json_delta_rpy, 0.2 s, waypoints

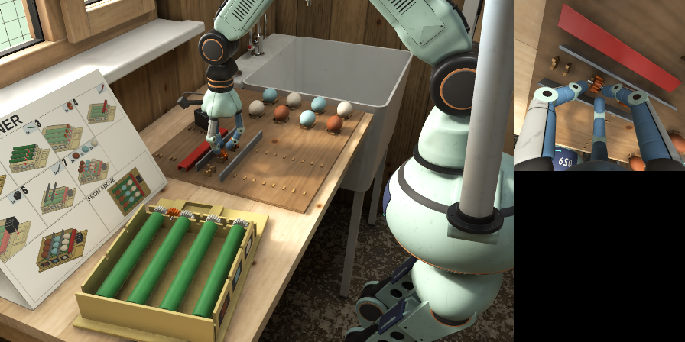R 486 40 55, 0 0 -100, -3 -100 0, 20, tips 0 -28 147, 11 7 146, -11 7 147. Base. Camera -12 955 650, 34 -77 -55, -91 -41 0

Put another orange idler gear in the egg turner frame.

{"arm": {"position": {"x": 0.3, "y": 0.0, "z": -8.4}, "rotation": {"roll": 0.0, "pitch": -0.1, "yaw": -0.1}, "thumb": {"thumb_x": 0.0, "thumb_y": -0.1, "thumb_z": 0.0}, "index": {"index_x": -0.4, "index_y": -0.3, "index_z": 0.0}, "middle": {"middle_x": 0.2, "middle_y": -0.2, "middle_z": 0.0}}}
